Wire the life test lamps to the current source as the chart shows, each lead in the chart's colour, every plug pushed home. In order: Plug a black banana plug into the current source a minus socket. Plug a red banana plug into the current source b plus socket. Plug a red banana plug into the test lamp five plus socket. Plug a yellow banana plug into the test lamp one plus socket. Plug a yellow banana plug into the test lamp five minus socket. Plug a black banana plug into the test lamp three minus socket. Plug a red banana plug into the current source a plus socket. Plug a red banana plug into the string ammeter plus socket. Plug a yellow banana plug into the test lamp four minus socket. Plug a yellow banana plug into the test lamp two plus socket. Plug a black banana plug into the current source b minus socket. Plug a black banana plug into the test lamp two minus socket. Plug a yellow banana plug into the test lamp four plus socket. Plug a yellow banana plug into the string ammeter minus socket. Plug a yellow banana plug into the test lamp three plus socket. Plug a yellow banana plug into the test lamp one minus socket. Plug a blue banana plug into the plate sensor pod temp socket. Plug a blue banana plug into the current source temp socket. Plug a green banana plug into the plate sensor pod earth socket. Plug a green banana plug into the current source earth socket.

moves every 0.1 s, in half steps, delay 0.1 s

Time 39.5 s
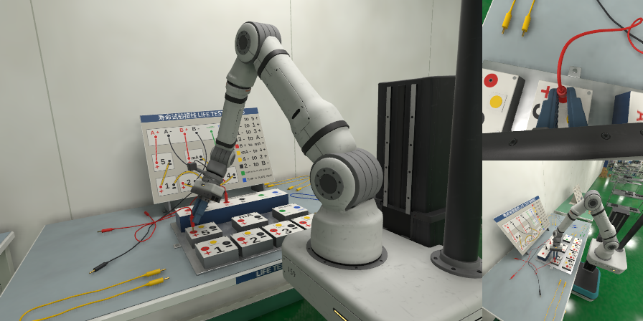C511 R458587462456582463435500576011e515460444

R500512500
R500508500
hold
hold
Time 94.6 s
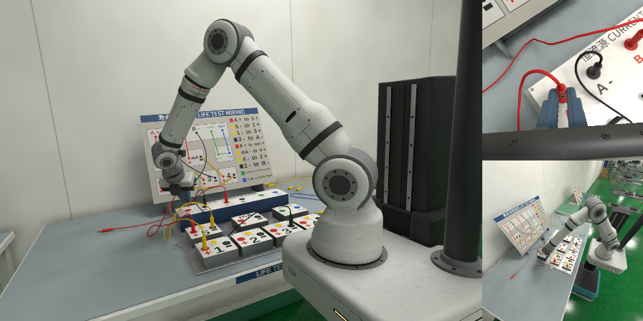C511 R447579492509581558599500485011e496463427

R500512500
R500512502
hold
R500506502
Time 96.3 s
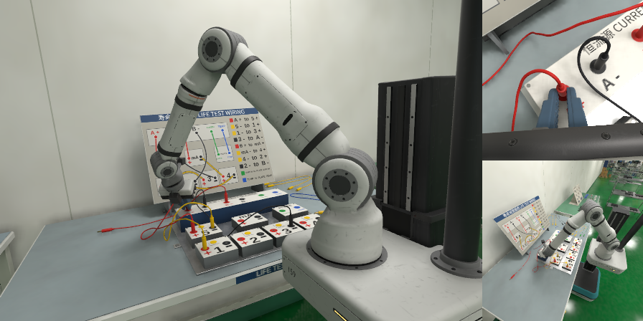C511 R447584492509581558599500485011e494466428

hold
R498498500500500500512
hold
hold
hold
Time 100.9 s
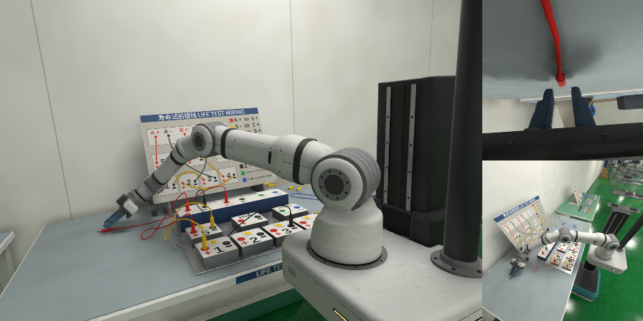C511 R370600494422557472534500406023e479522458

R500516500
hold
hold
hold
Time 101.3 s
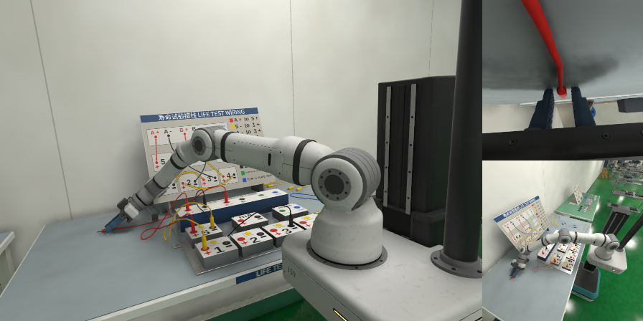C511 R370602494422557472534500406023e478524458

R500500500500500500477
hold
hold
hold
hold
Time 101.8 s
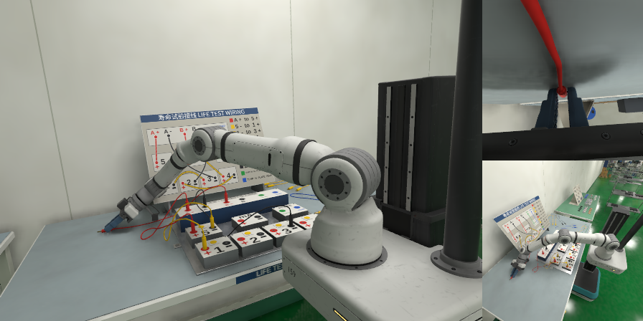C511 R370602494422557472534500406011e478524458

hold
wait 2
R500472500
R500442500
R502410500
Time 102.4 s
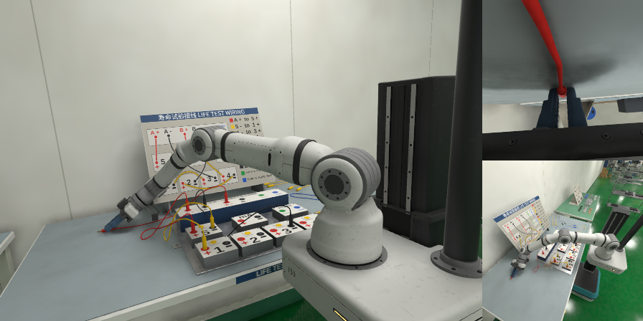C511 R370598494422556472533500406010e479519458

R502400500
R506386499502498498500
R514380496503494494500
R535382492506488483500
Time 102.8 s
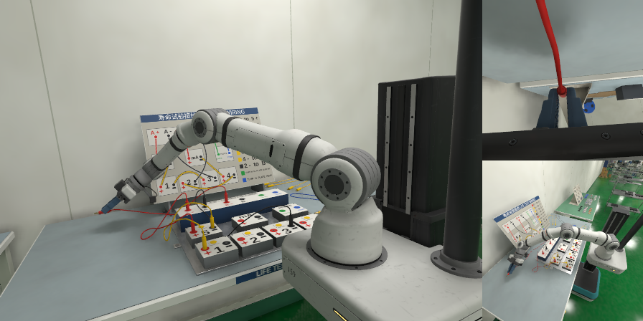C511 R370581494423557472534500406010e481509456

R559394487509480475500
R588416482514474466500
R610440479520470461500
R624460477523468459500
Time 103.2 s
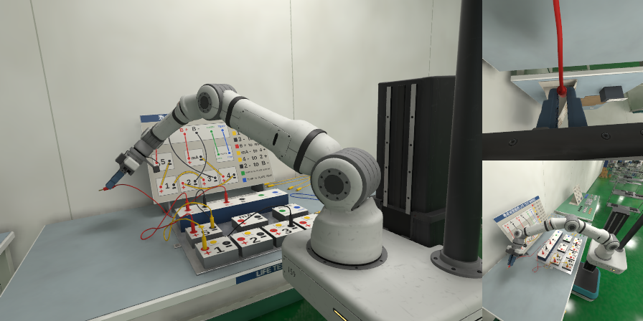C511 R381559492436570468545501411010e487492452

R632472475525468459500
R636482476526468461500
R638488476526468465500
R636494478528468467500
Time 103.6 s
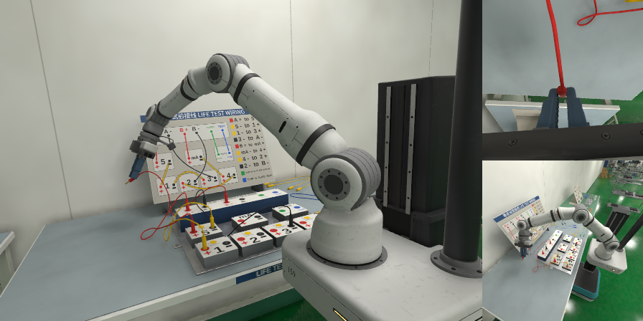C511 R407553488463589472563501422010e496475445

R636496478530470466500
R637498480533470468500
R635500480533470470500
R635502482535470474500
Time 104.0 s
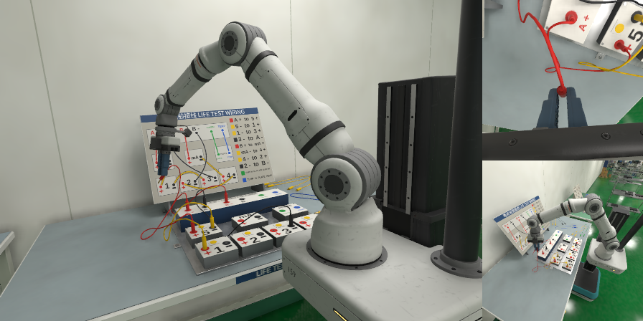C511 R438551484490599489579501439010e510456432

R633504483537470476500
R633506483537468476500
R631506485540468477500
R629510487542468479500
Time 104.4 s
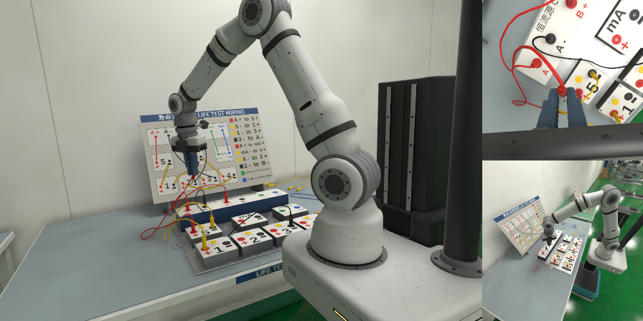C511 R461552481505599511589501454010e521448422

R623516486544468483500
R611528489545468485500
R596540491543470487500
R564564495531478490500
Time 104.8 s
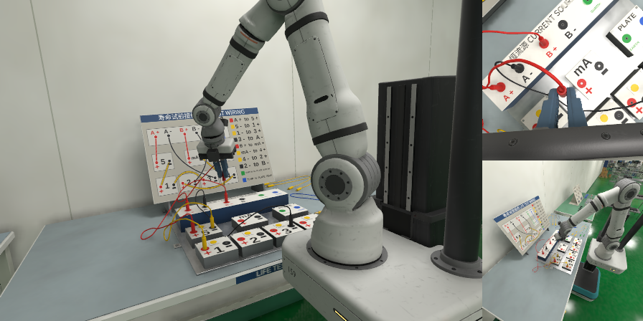C511 R486555479510590542597501475010e535441410

R534586496520486496500
R512598499510492499500
R504592498
R502574496
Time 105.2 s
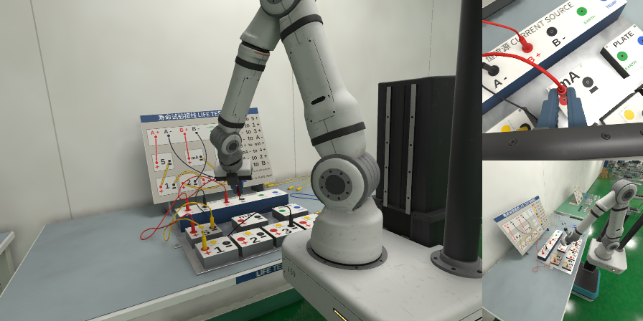C511 R495571478508582557599500486010e529443414

R500556498
R500530500
R500510500
hold
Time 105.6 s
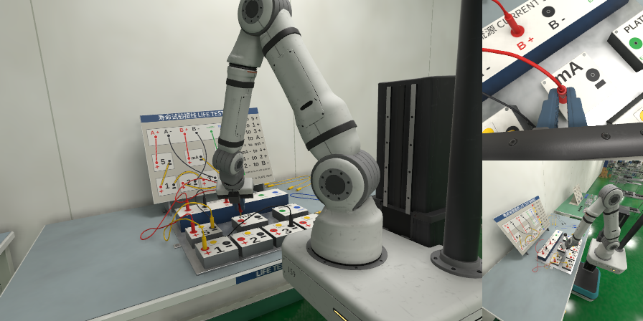C511 R495583477508582557599500487010e519449422

hold
hold
R498510500
R498518500
R498520500
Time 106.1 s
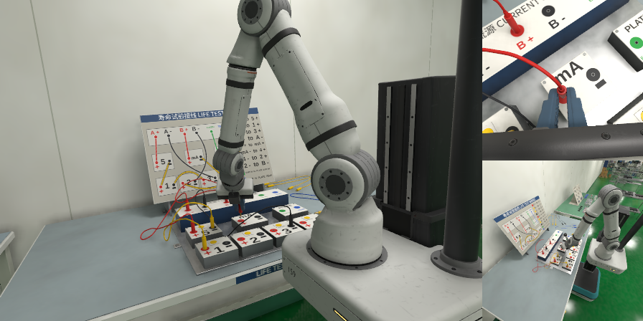C511 R495583477507582557599500487010e518449422

R500516500
R500514500
R500514500
hold
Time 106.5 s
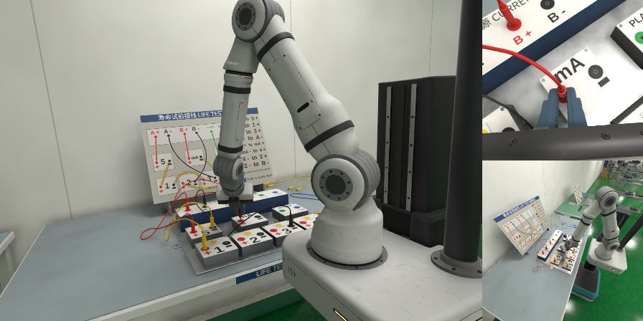C511 R495587477508582557599500487010e514451425

hold
hold
R500512502
R500520502
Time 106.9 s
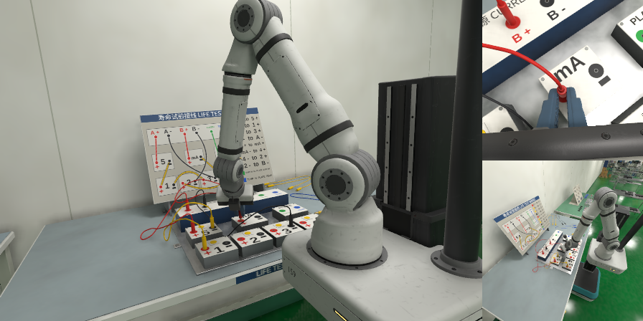C511 R495588477508581558599500487010e514452425

R500524504
R500524504
R500522504
hold
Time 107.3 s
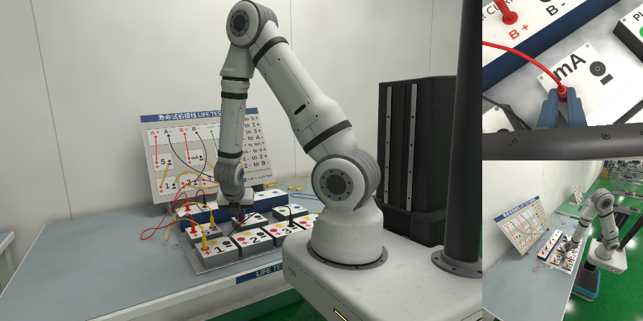C511 R495590477508581559599501486010e511454427

R500508502
R500500502
R500498500
hold
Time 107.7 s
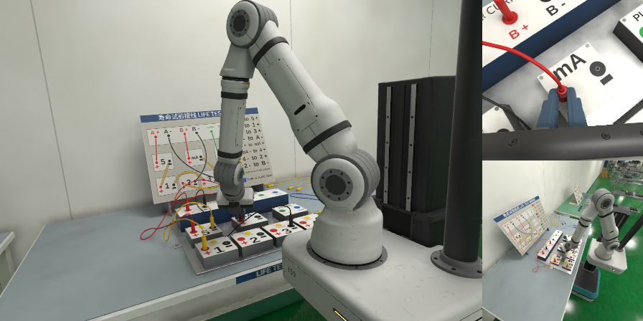C511 R495590477508581558599500487010e512453427

hold
R500498500500500500513
hold
hold
hold
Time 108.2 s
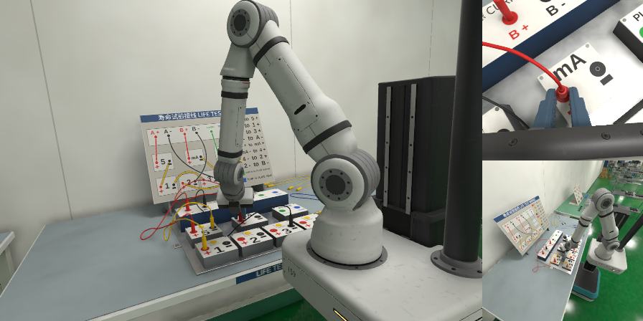C511 R495590477508582557599500487021e512453427

R500496498
R499478488
R497452476
R496426464
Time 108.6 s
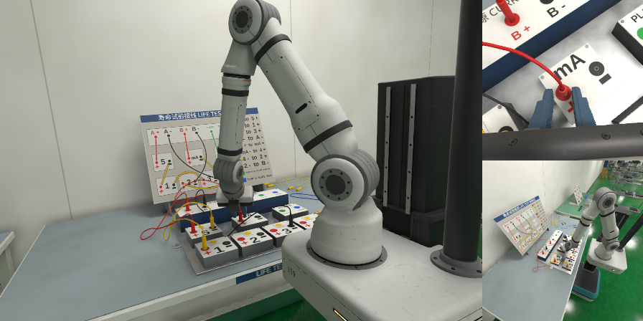C511 R494587476508582557599500487023e513452425

R493410457
R490400451498498498500
R490394445496494498500
R482396446490484499500
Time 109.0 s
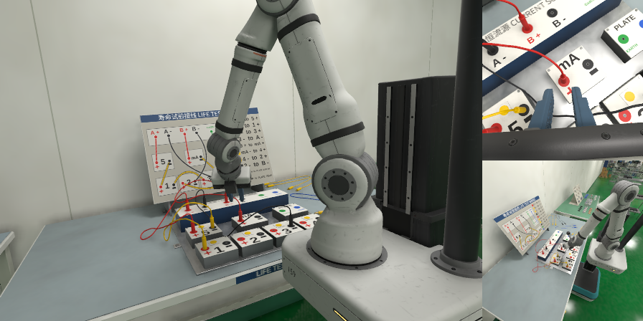C511 R493569467507582557599500488023e528443410

R472404447484472500500
R461426456478462501500
R453450463474456499500
R451468474473452495500
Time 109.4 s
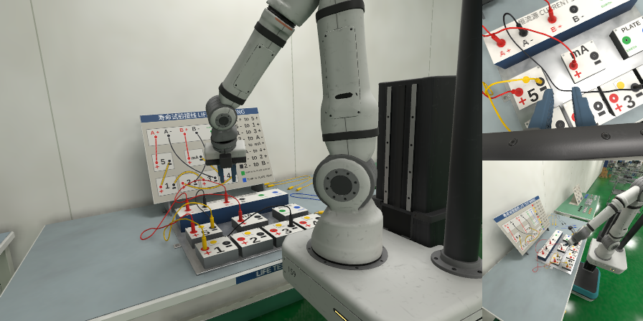C511 R487551457496588548600500509023e550438396

R449480478473448493500
R449488480475448493500
R452494481475450491500
R452498483474450487500
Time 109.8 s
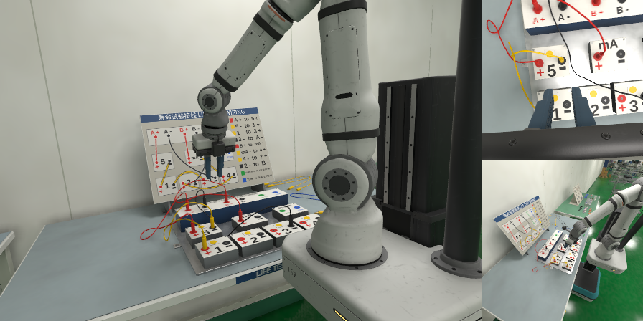C511 R477547452487595529591500542023e551438396

R454500485476448485500
R458504487478448484500
R464508488480450484500
R471518491484452482500
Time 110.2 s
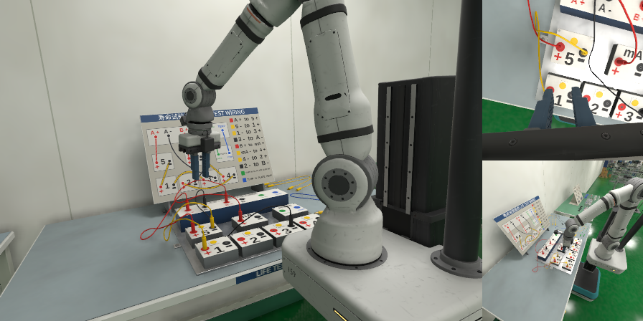C511 R468547449491599509570500571023e542439402

R475526493486458484500
R485520496491474489500
R496508498
hold
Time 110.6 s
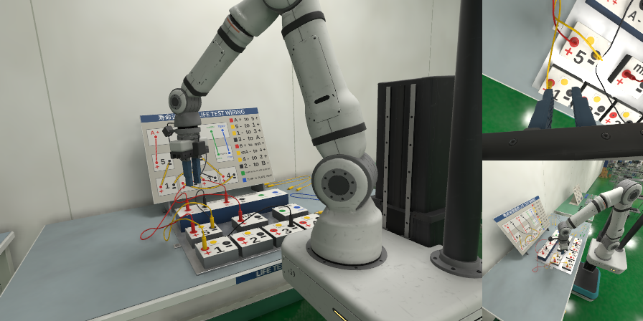C511 R464551448500600500551500586023e531442408

R502500500
hold
B499500499
B494500495
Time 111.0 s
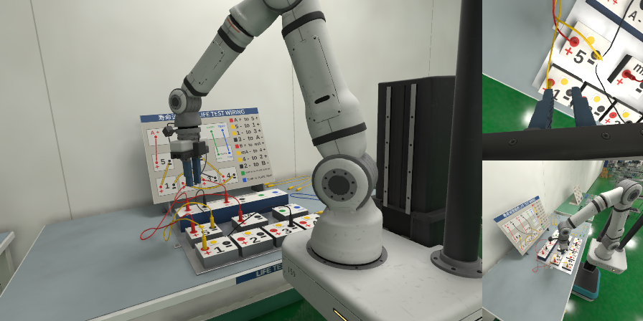C511 R464551448500600500551500586023e531442408

B488500489
B481500481
B475501473
B468501466
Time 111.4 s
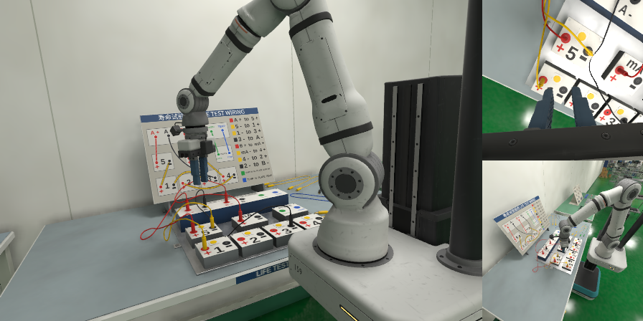C511 R472551453500600500554500584023e538442411

R502500502 B462501459
B457501454
B453501448
B449502440
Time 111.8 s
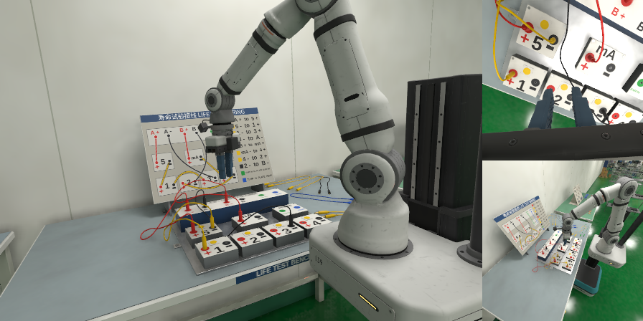C511 R489551465500600500559500581023e550442417

B445503434
R502500502 B442504430
B440504427
B439505425
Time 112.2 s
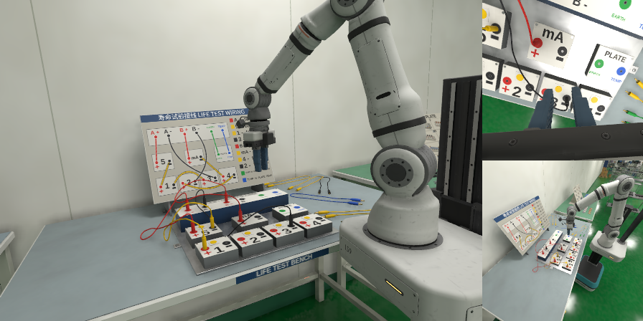C511 R523551484500600500570500571023e579442429

B438506424
B440507424
B442507426
B442509431
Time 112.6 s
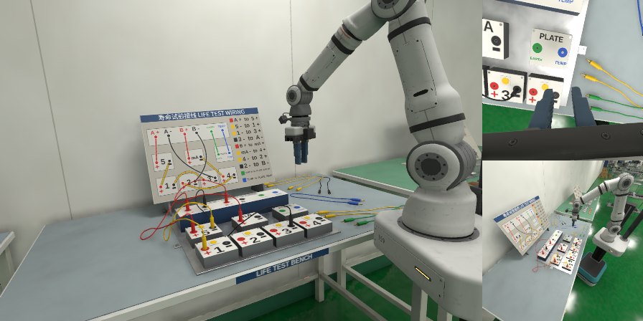C511 R556551499500600500579500561023e600442436

B444510440
B448508448
B453508457
R496500498 B456510468
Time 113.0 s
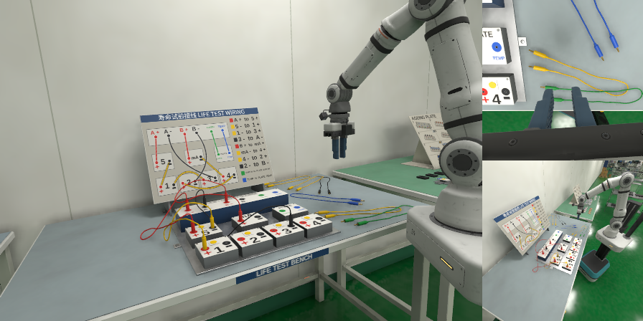C511 R593552511500600500588500547023e627442441

B462509475
B467509481
B473510487
B479509492
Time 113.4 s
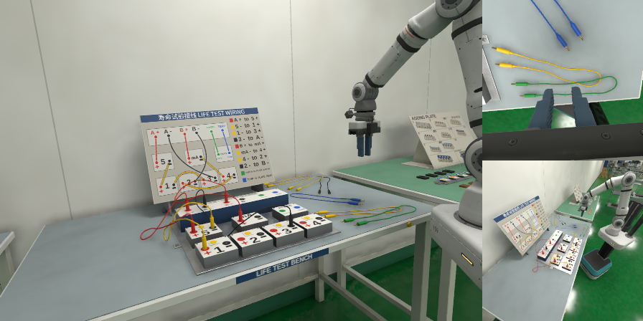C511 R616551514500600500592500539023e645442441

R498500500 B485509497
B492510501
B501510496
B513510483
